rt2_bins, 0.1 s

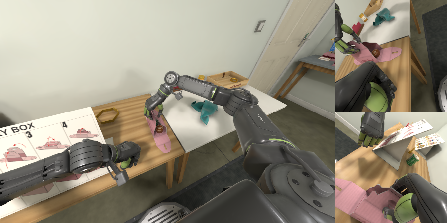R 516 -143 107, 0 3 -100, 0 100 3, 25, tips 15 25 124, 21 64 125, 4 65 125, -13 63 122, -28 63 109. L 332 13 66, -5 5 -100, -53 84 7, 0, tips 21 -44 80, 17 -48 125, 6 -44 74, -10 -40 66, -22 -39 59. Base. Head -24 43. Camera 98 -34 546, 67 -30 -68, -41 -91 0

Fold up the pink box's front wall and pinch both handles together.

0 128 128 128 128 128 128 188 128 127 128 128 129 128 128 128 128 128 128 128 128 128 128 128 128 128 128 128 128 255 128 128 128 128 128 128 128 128 128 128 128 128 128 128 128 128 128 128 128 128
